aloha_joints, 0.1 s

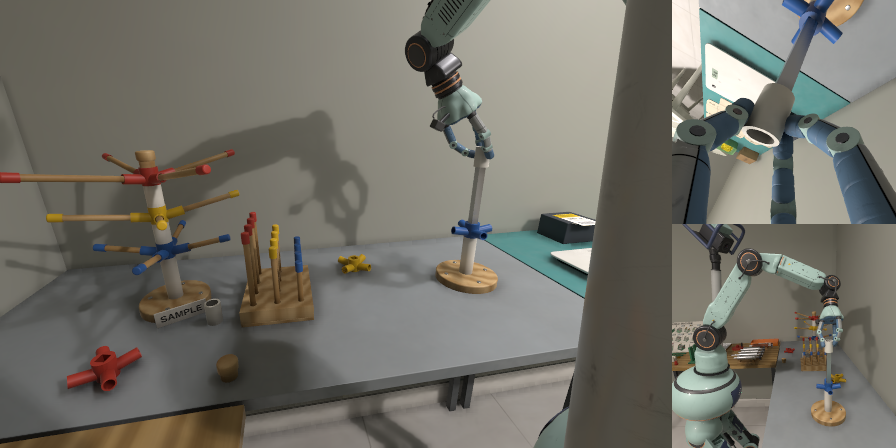R joints -2 23 85 -34 72 15, 518 -116 330, -4 -54 -84, 100 -1 -4, 20, tips 0 -37 153, 8 4 147, -7 3 147. Torso joints 285. Base. Camera -135 335 401, 93 -16 -33, -18 -98 -2
[-0.035, 0.406, 1.477, -0.598, 1.265, 0.260, 0.14, 0.000, -0.037, 0.153, 0.008, 0.004, 0.147, -0.007, 0.003, 0.147, 0.285, 0.000, 0.000, 0.000]

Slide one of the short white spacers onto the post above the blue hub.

[-0.034, 0.434, 1.517, -0.611, 1.208, 0.300, 0.03, 0.000, -0.023, 0.150, 0.002, -0.006, 0.142, -0.001, -0.006, 0.142, 0.285, 0.000, 0.000, 0.000]
